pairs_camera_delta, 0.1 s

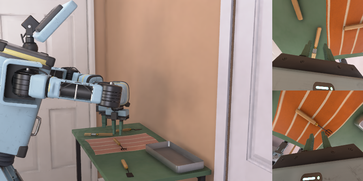R -95 214 1732, 0 99 17, 93 6 -36, 26. L -180 194 1926, 0 99 16, -5 16 -99, 39. Base. Camera 579, 0 -99 -17

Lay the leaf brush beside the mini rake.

R: position x=+7 y=+7 z=-36 rotation rx=+0.0 ry=+21.2 rz=+3.6 | L: position x=+3 y=+18 z=+1 rotation rx=+0.2 ry=-1.3 rz=-0.2 | base forward=+0 left=+0 turn_left=+0.0
